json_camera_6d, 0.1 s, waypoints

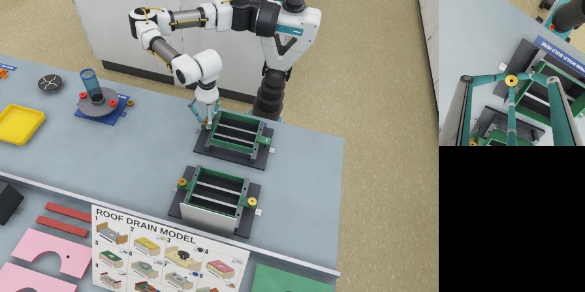R -52 -95 1192, -5 56 83, 96 26 -12, 28, tips 0 -21 198, 17 11 199, -18 10 198. Base. Camera 1861, 5 -56 -83
{"arm": {"position": [-0.052, -0.095, 1.192], "rotation": [0.287, -0.784, 0.550, 0.957, 0.263, -0.125], "gripper": 0.028, "thumb": [0.000, -0.021, 0.198], "index": [0.017, 0.011, 0.199], "middle": [-0.018, 0.010, 0.198]}, "base": [0.000, 0.000, 0.000]}

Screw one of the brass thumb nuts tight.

{"arm": {"position": [-0.052, -0.096, 1.190], "rotation": [-0.112, -0.825, 0.554, 0.993, -0.067, 0.101], "gripper": 0.031, "thumb": [0.000, -0.021, 0.198], "index": [0.018, 0.011, 0.199], "middle": [-0.018, 0.010, 0.198]}, "base": [0.000, 0.000, 0.000]}
